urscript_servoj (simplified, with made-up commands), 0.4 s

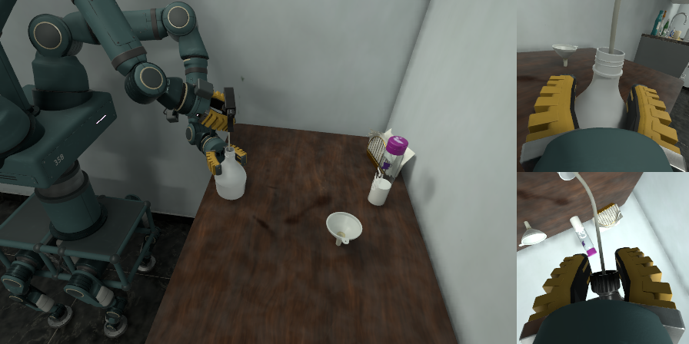R joints -53 50 -59 120 135 46 -113, 622 -53 265, 76 41 -50, -26 90 35, 30. L joints 15 73 15 102 122 63 -17, 622 -35 100, 66 -75 5, -75 -66 -1, 56. Torso joints 116. Camera 774 -708 642, -8 77 -64, 99 14 4
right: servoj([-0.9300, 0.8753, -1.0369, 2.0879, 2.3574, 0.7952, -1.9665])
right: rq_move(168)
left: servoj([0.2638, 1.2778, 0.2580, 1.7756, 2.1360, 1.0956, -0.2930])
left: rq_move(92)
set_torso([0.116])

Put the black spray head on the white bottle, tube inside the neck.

right: servoj([-0.8599, 0.9699, -1.0189, 2.0515, 2.2981, 0.9191, -2.0825])
right: rq_move(253)
left: servoj([0.2648, 1.2870, 0.2533, 1.7686, 2.1347, 1.0904, -0.2896])
left: rq_move(110)
